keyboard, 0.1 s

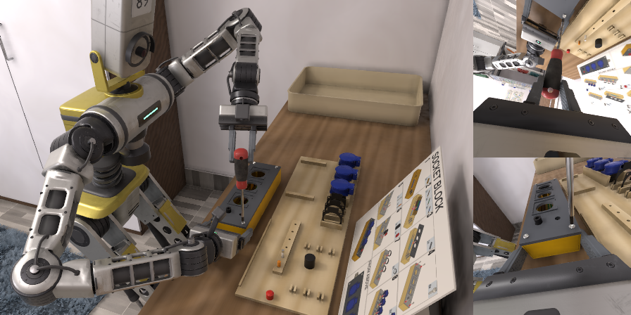R -42 676 776, 35 37 86, 93 0 -37, 95. L -6 462 772, -8 68 -73, 99 1 -11, 32. Base. Camera 707, -2 51 86, 100 4 0

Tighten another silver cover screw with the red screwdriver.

R> x10 L> f3 x32
